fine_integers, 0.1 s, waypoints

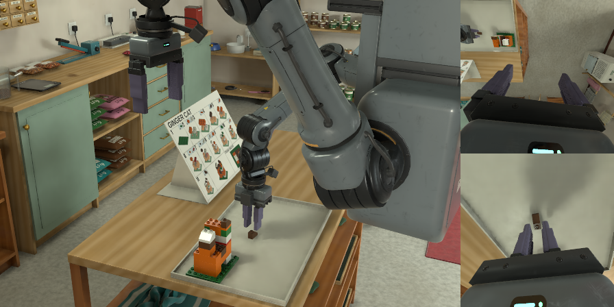R 463 -191 51, 0 0 -100, -100 -1 0, 22. L 440 230 533, 0 0 -100, 0 100 0, 94. Base. Camera -202 997 831, 49 -78 -38, -85 -53 0
46272,-19065,5108,-22317,22105,23,2243,43989,22999,53272,5,31414,3,9400,0,0,0

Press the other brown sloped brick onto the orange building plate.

46334,-19042,3882,-22318,22103,29,2243,44011,22998,53272,5,31412,3,9400,-18,31,3
